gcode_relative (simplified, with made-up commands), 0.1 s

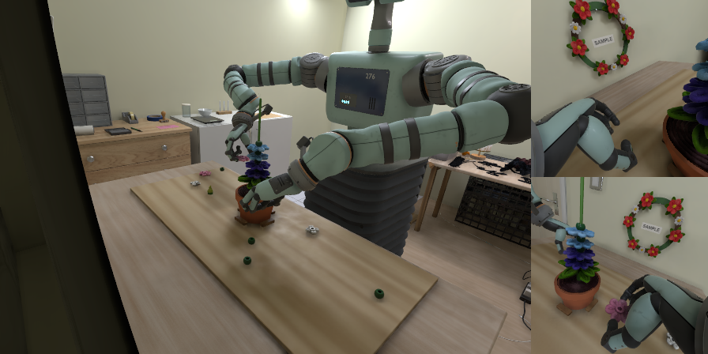R 465 -92 937, -6 49 -87, 99 13 0, 21, tips 13 16 90, 14 62 91, 5 37 56. L 569 126 913, -7 -49 -87, -99 14 0, 17, tips 14 -19 91, 14 -60 92, 5 -37 62. Camera 901 557 1207, -58 -72 -37, -79 61 5

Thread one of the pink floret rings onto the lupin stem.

T1 G91 G1 X6.4 Y6.3 Z22.2 A0.0 B0.0 C0.0 S5.3
T1 M100 (middle) 0.0 0.1 -1.5
T2 G91 G1 X5.5 Y5.2 Z-10.9 A0.0 B0.0 C0.0 S16.7
